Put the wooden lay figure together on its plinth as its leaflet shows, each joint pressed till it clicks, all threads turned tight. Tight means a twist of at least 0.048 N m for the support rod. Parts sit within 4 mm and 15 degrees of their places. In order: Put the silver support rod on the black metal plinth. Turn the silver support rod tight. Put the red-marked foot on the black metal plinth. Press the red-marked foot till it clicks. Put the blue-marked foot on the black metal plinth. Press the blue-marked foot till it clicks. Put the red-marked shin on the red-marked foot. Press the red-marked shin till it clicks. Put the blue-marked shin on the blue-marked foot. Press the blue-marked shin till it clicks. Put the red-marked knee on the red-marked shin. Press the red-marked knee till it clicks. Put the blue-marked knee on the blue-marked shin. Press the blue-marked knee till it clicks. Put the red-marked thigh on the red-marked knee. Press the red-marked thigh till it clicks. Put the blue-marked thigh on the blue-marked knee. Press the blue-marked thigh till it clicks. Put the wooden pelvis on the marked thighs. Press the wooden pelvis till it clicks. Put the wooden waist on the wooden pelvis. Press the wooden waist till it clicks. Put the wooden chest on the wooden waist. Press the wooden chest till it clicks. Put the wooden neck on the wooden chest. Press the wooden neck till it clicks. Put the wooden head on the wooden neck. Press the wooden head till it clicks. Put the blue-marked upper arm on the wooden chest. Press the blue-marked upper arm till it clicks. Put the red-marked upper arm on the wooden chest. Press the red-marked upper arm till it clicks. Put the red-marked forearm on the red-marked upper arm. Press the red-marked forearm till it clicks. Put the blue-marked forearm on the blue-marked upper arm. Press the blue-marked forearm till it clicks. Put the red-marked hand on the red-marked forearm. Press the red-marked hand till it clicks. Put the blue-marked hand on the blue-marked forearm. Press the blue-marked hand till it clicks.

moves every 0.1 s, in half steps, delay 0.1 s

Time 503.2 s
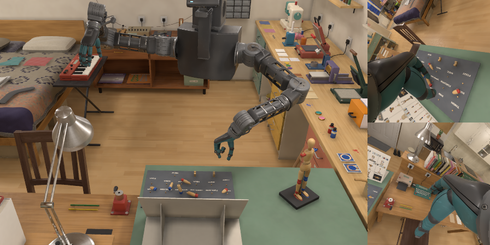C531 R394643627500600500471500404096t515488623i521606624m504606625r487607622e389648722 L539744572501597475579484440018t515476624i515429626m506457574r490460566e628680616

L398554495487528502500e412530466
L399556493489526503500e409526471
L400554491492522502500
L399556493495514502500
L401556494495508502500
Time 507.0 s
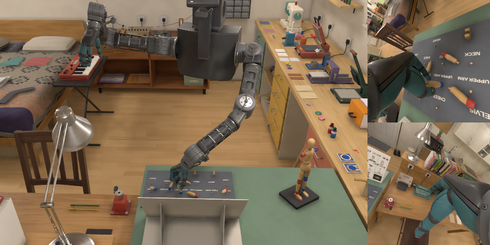C531 R394643627500600500471500404096t515488623i521606624m504606625r487607622e389648722 L491782567492595469564481425008t515470624i515437626m506457574r490460566e570698615

Lt500496500i501506500
Lt500496500i501506500
Li501505498m500500499
Lt501493498i501508497m500500497r500500497
hold
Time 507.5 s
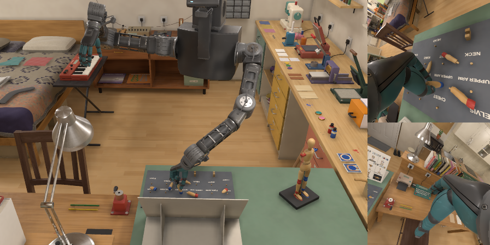C531 R393643627500600500471500404096t515488623i521606624m504606625r487607622e389648722 L491782567492595469564481425004t515469625i516442626m506457574r490460565e570698615

L500496500t501490497i501509498m500500497r500500497
L500490500m500500497r500500497
L500478500m500500497r500500497e513486489
L501466498
L501460498m500500497r500500497
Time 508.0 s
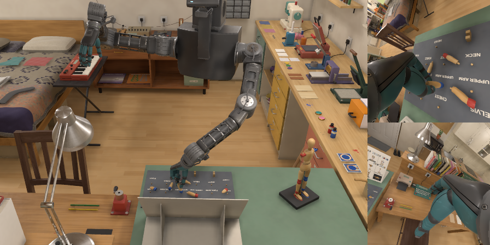C531 R393642627500600500471500404096t515488623i521606624m504606625r487607622e389648722 L491778567492595469564481425004t515468625i516442626m506457569r490460560e573696613

L500466500
L499480502
L500492500m500500497r500499499
L500498500
hold
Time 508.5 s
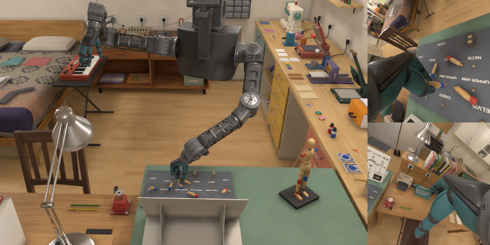C531 R393643627500600500471500404096t515488623i521606624m504606625r487607622e389648722 L491773567492595469564481425004t515468625i516442626m506456565r490459558e575694612

hold
B499499497
B492498485
B483496467
B473493450
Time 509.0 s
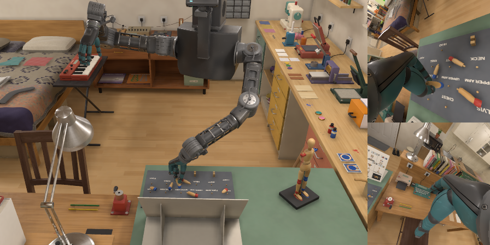C531 R391643636500600500468500405096t515488623i521606624m504606625r487607622e389648730 L486773571491595469561481423004t515468625i516442626m506456565r490459558e571694613

B468490439
B467488436
B471488441
B477490453
B486493472
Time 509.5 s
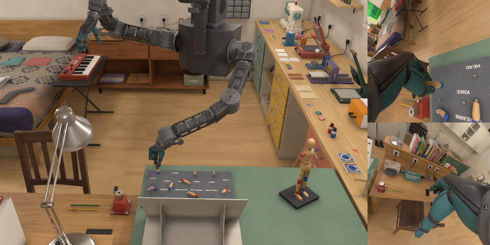C531 R378643682500600500449500414096t515488623i521606624m504606625r487607622e396648775 L458773600485595472544481412004t515468625i516442626m506456565r490459558e551694623

hold
hold
hold
hold
hold
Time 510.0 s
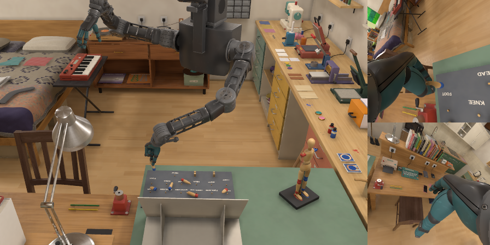C531 R377643686500600500448500415096t515488623i521606624m504606625r487607622e397648779 L456773602484595472542481412004t515468625i516442626m506456565r490459558e549694624

hold
L504490500500494500500
L512478499499486502500
L524462497499474502500
L538454498500466500500
L548450496500462500500
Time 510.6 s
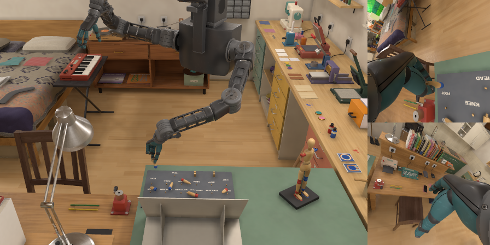C531 R377643686500600500448500415096t515488623i521606624m504606625r487607622e397648779 L460766602489594469556480419004t515468625i516442626m506456565r490459558e559692619

L555454495500460500500
L561458497500458500500
L565460494502458501500e583472481
L565464494502458501500
L566466492500458500500
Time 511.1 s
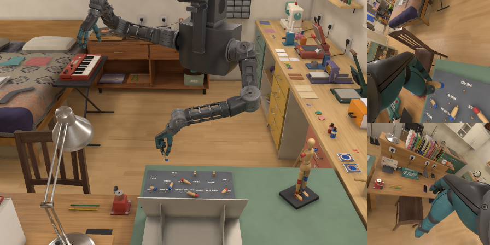C531 R377642686500600500448500415096t515488623i521606624m504606625r487607622e397648779 L476755601500594467581481444004t515468625i516442626m506456565r490459558e580686613

L566468495500458500500
L567468493500460500500
L566470492502460501500
L567472493502458501500
L568472491500458500500
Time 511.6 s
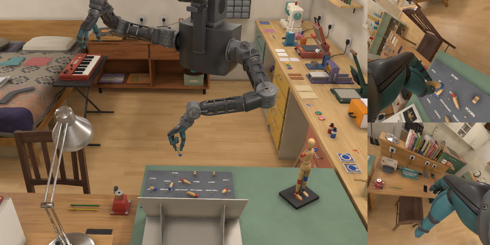C531 R377643686500600500448500415096t515488623i521606624m504606625r487607622e397648779 L493748599511595470595481476004t515468625i516442626m506456565r490459558e598682614

L569472494501458498500
L568472491501458498500
L568474491500458500500
L569474490500460500500
L571474491500460500500
